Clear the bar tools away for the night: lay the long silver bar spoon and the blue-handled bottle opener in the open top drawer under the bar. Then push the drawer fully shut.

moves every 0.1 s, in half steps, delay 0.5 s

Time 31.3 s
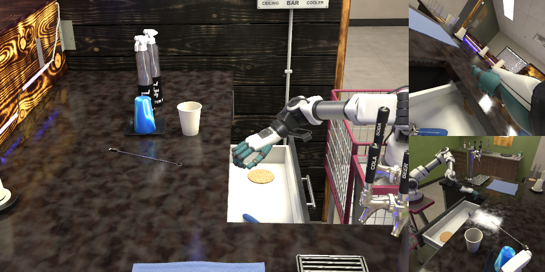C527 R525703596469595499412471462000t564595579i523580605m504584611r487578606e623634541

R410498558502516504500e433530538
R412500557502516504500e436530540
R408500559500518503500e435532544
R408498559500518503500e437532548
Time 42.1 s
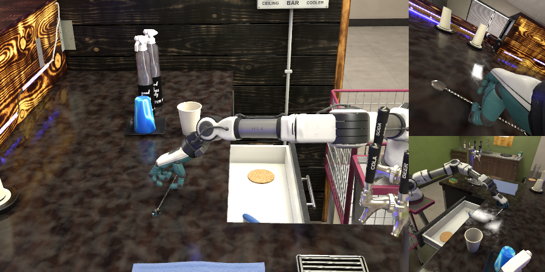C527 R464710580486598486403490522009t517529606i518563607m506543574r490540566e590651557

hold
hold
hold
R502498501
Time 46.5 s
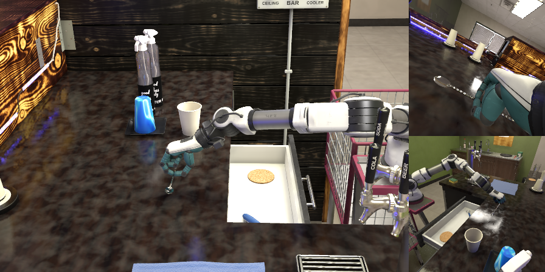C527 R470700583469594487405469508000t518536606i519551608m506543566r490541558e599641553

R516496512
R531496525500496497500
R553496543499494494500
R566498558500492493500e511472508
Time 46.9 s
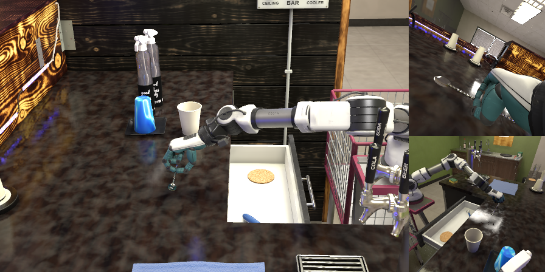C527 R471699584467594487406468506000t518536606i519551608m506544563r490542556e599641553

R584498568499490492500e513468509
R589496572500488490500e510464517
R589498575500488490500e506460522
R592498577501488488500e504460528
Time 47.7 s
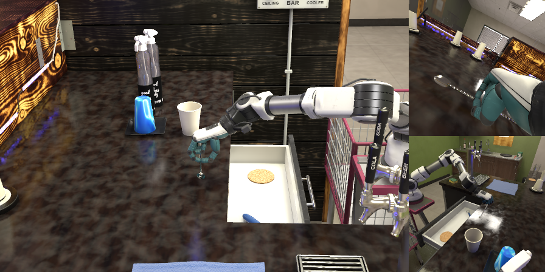C527 R494699602476596485403475497000t518536606i519551608m506544563r490542556e604630556

R591510576501488488500e481474546
R584526571500488490500e473486544
R577550564499492492500e461506541
R559574551499496494500e449528532
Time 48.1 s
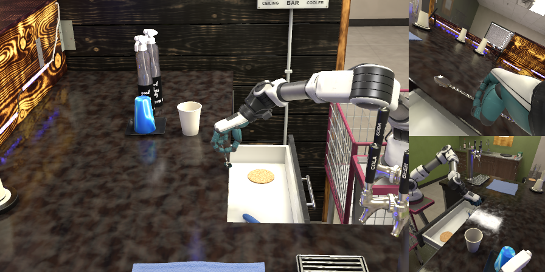C527 R513700617484597483402482489000t518536606i519551608m506544563r490542556e604623563

R536594532e440550521
R520608517e436568513
R505612506e440578508
R498612503e441584506
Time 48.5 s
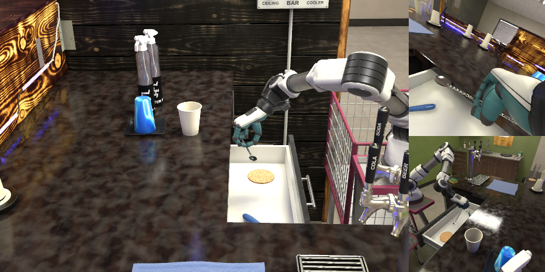C527 R531706631491598481402488482000t518536606i519551608m506544563r490542556e599619572

R483606503e447586508
R473596503e454582509
R472572504e467564508
R478552503500500500500e478548506
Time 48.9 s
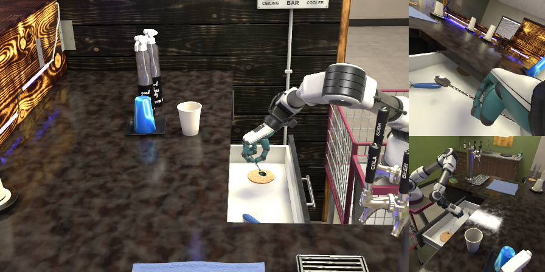C527 R536728635493598481402489481000t518536606i519551608m506544563r490542556e586632575

R485534504
R489522502
R494510501
hold
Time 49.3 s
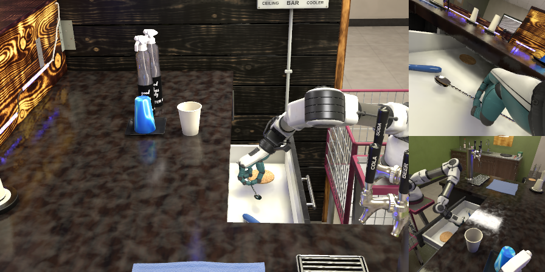C527 R531748636493598481402490481000t518536606i519551608m506544563r490542556e577648577

hold
Rt500505498i501497498r500501500
Rt500501499i500499499
Rt500498500i500501500r500499500
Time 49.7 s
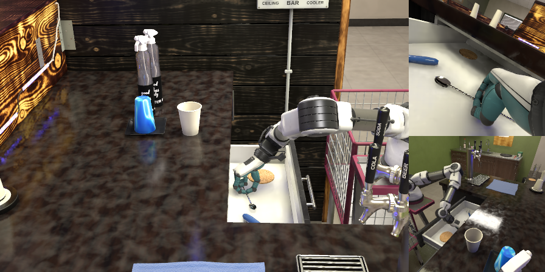C527 R528754636493598481402490481000t518536606i519551608m506544563r490542556e574653578

Rt500496500i499503500r500499500
Rt500494501i499505500
Rt500492502i499512500m500500502r500499504
Rt500496501i499510500m500499507r500499505
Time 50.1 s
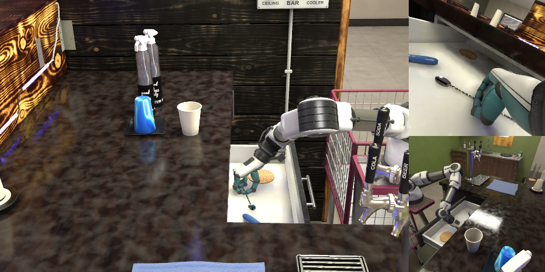C527 R528754636493598481402490481000t518537606i519551608m506544563r490543556e574653578

Rt499498500m500499509r500499506
R503496502r500499506
R506484502m500500504
R512470501t500499500
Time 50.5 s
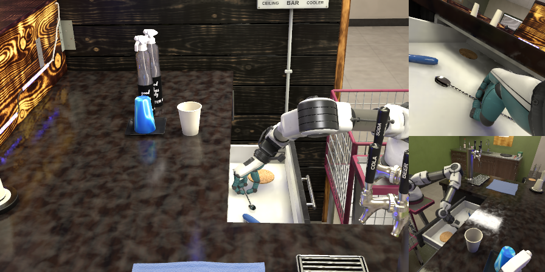C527 R528754636493598481402490481005t518531606i518558608m506544564r490542557e574653578

R532458496e519468487
R549448491500504500500e530458475
R549432474500518500500t500501500e557436452
R538418458500532500500e590418432
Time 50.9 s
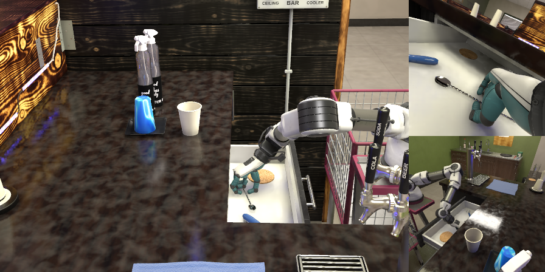C527 R528753636493598481402490481009t517529606i518564608m506543573r490540565e575652578

R529414450501538498500e613412424
R527410446501540498500e632408428
R530412445503540500500e646412436
R534418443503540500500e657418448
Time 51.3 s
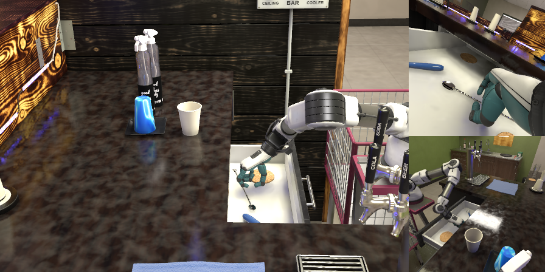C527 R536743633492598482401489487010t517529606i518564608m506543574r490540565e582642573

R544428436503538500500e665426460
R556440427500538500500e672432475
R568462423500534500500e665446487
R578478421503532500500e656454503
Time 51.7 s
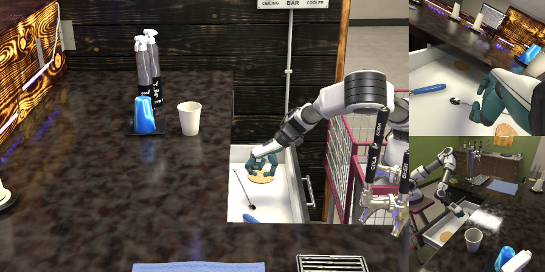C527 R542725622488598486402490515009t517530606i518564608m506543574r490540565e608623558

R583490420503532500500
R586496416503532500500
R585498418501532498500
R583500420501532498500
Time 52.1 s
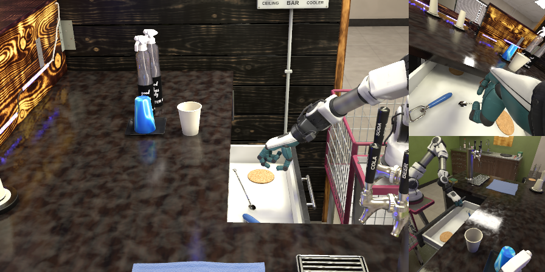C527 R553713607485598489409490540009t517530606i518564608m506543574r490540565e643609553

R582512421501532498500
R577530425501530498500e534504500
R558560444501520498500e513536458
R536588464e499566423
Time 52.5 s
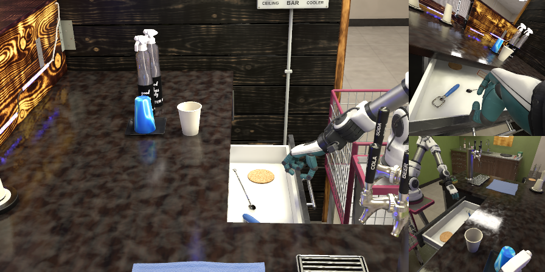C527 R570712590483598495421489560009t517530606i518564608m506543574r490540565e669600560

R515600483e487584409
R505594496e480586416
R500570503e482568440
R502548501e485548459
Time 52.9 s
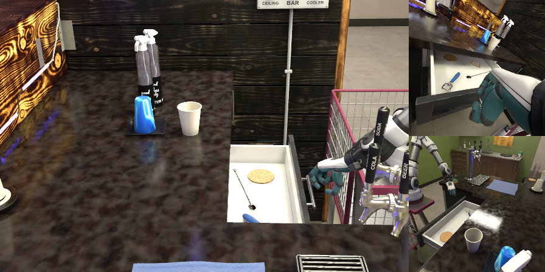C527 R585719576482598499435489575009t517530606i518564608m506543574r490540565e678601559

R500522500
hold
R502498501
hold
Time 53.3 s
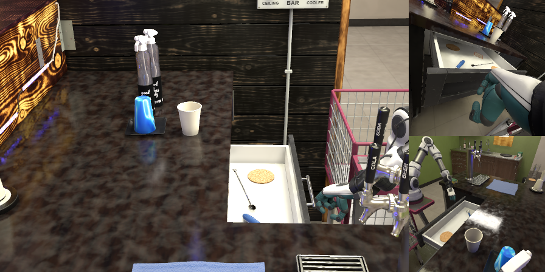C527 R587739574483598500435489575009t517530606i518564608m506543574r490540565e676618542

R500496503
R490496503
R480498503
R473498503499500502500
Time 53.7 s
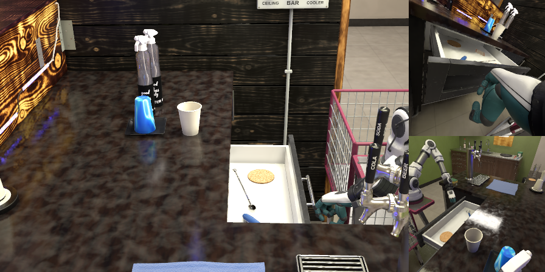C527 R586742574483599499435489575009t517530606i518564608m506543574r490540565e674621540

R470498503499498502500
R469500505499496502500
R464502506499494502500
R452504507502490501500
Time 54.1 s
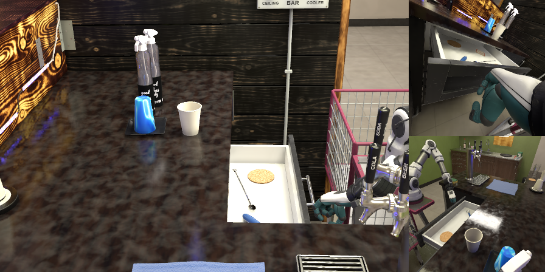C527 R584742574483599499435489575009t517530606i518564608m506543574r490540565e672621539

R440508508502488501500i500501500
R431510509502486501500
R423510511500484503500i500502500
R419510513500482503500
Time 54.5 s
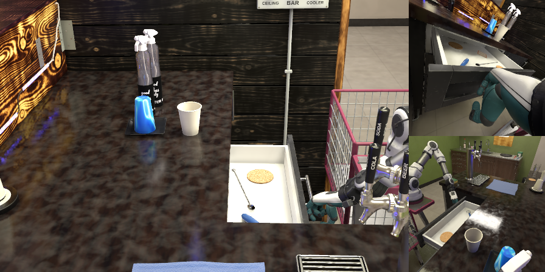C527 R578743574482598498433489574008t517530606i518563608m506543574r490540565e668624537

R416510513502482501500t500499500
R417510511502484501500i500501501e435550484
R417510511500484503500
R417510511500484503500
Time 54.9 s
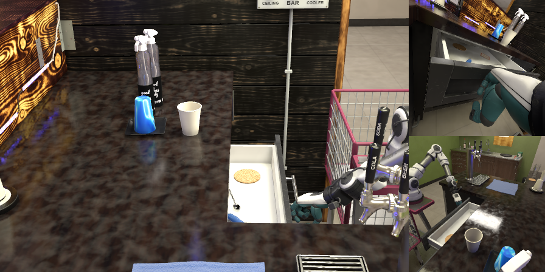C527 R564745576480598498427486567008t517530606i518564607m506543574r490540565e659633532

R419510513500484503500
R419510513500482503500
R423510511502484501500i500501500
R431506509502486501500e444540506
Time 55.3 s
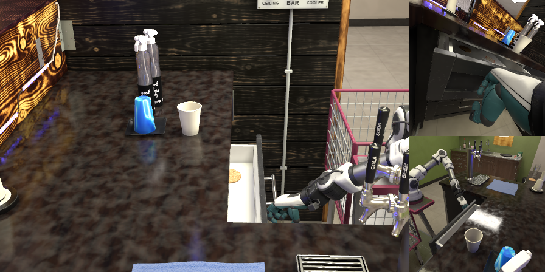C527 R546748578478598497420484558009t517529606i517565608m506543574r490540565e647644528

R441506509500488503500
R457504508500490503500
R468502506
R474500506500494500500
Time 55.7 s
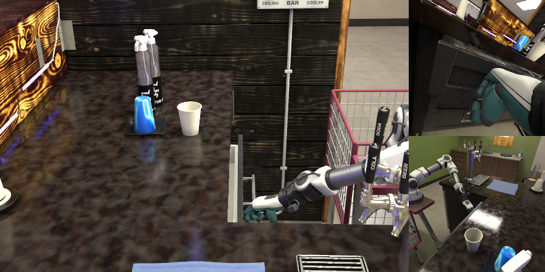C527 R530750581477597496414481548009t517529606i517564608m506543574r490540565e634654528

R479500505i500501499
R488500503
hold
Ri500499500
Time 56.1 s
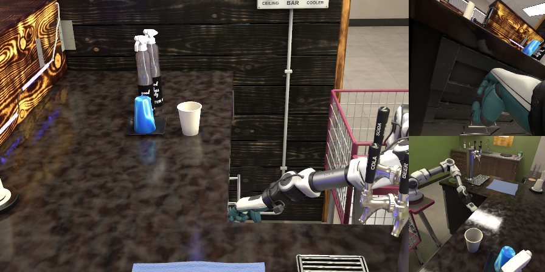C527 R519752582475597496412479542010t517529606i517565608m506543574r490540565e626661529

hold
R502496501
hold
hold
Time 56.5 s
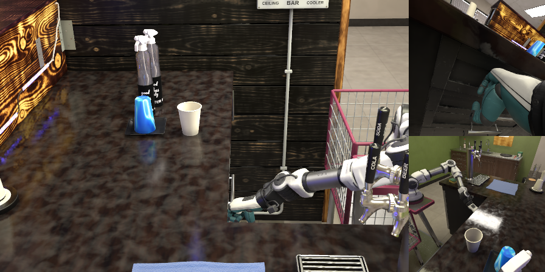C527 R516753583476597495411480540010t517529606i518565607m506543574r490540565e623662530

hold
hold
R499496502
R494496501
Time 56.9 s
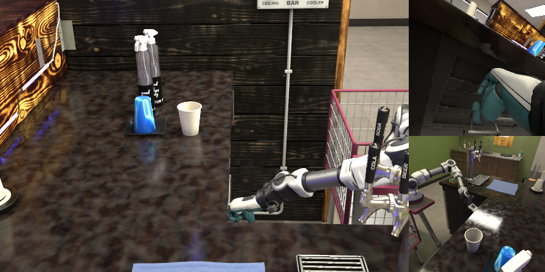C527 R516752582476597495411480540010t517529606i518565607m506543574r490540565e623661530

R492496501
R490496503
R490496503
R490496503
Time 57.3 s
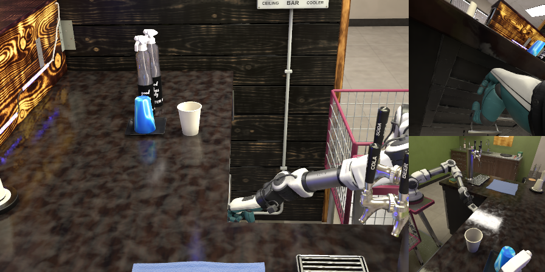C527 R516752582476597495411480540010t517529606i518565607m506543574r490540565e623661530

R489496502
R489496502
R502496501
hold
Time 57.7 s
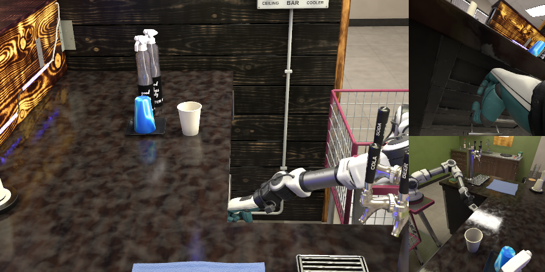C527 R514752583476597495411480540010t517529606i518565607m506543574r490540565e621661531

Ri499502501
R502496501i500501501
hold
hold
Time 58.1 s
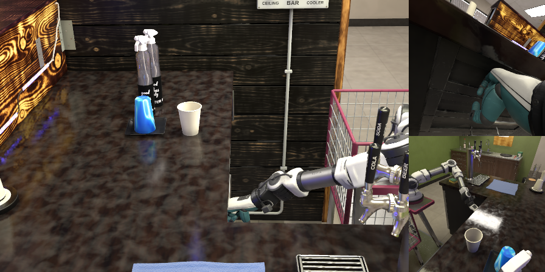C527 R512752583475597495411479541009t517529606i518563607m506543574r490540565e620661531

R517498500500498500500t500498500i500503500
R537496497t499488502i498516499
R564488497t498488502
R578478498t498490501i499508500e566488477
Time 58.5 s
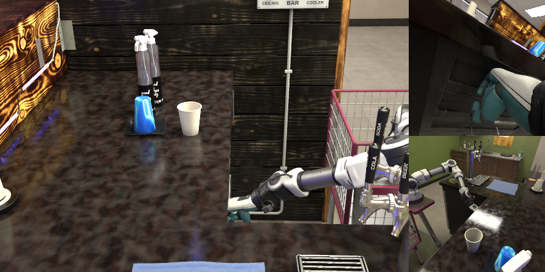C527 R513752583476597495411479540009t517529606i518564608m506543574r490540565e620661532

R584464497t499496499i500501500e574476480
R580456496t500499499e573460489
R560458499e554458497
R540470499e536466502
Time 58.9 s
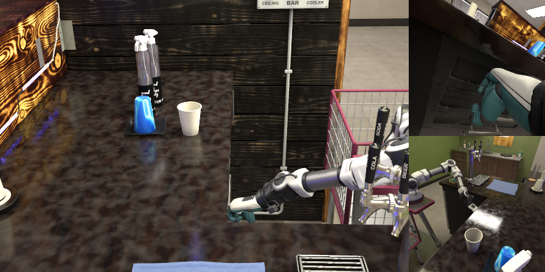C527 R520752582475597495411479540025t516520608i516577607m506543574r490540565e626661529

R520482500e518480503
Re506492502
hold
hold
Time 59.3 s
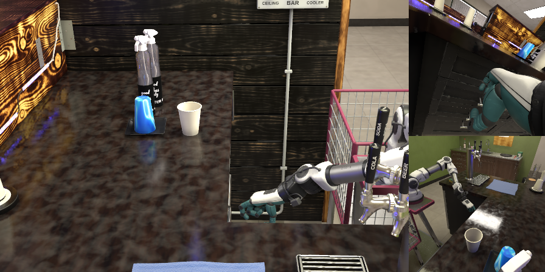C527 R535744581475597495411479540030t515516607i516578608m506543574r490540565e641654526

hold
hold
hold
hold
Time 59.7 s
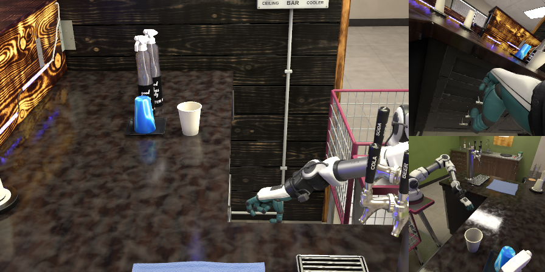C527 R537742581476597495411479540029t515516607i516578607m506543574r490540565e643652526

hold
hold
hold
hold
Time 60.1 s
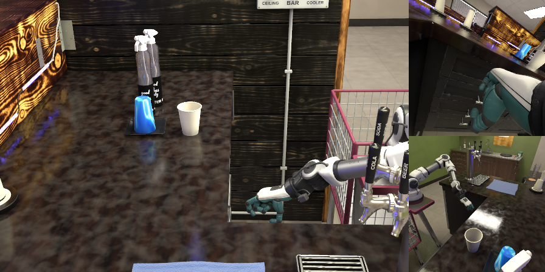C527 R537742581476597495410480540029t515516607i516578607m506543574r490540565e643652526

hold
hold
hold
hold
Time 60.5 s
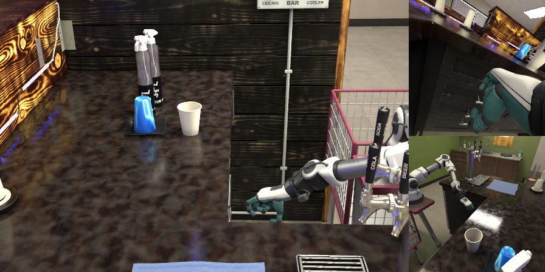C527 R537742581476597495410480540029t515516607i516578607m506543574r490540565e643652526

hold
hold
hold
hold
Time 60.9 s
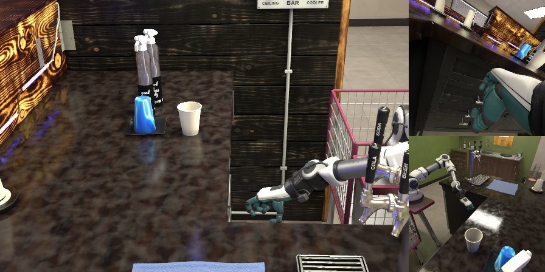C527 R537742581476597495411480540029t515516607i516578607m506543574r490540565e643652526

hold
hold
hold
hold
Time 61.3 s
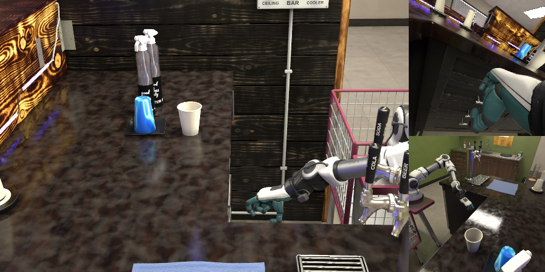C527 R537742581476597495411480540029t515516607i516578607m506543574r490540565e643652526

done
